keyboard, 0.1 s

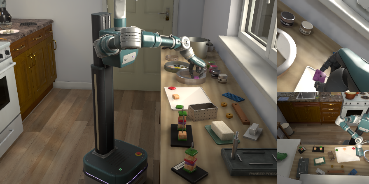R 334 556 1579, 0 99 11, 100 0 2, 14, tips 15 25 125, 15 65 125, 7 44 63, -10 41 57, -22 41 51. Base. Camera 1500, 0 38 92, 100 -1 0

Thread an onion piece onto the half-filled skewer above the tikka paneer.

> a6 r10 s21 e4 x14 little 0 1 -1
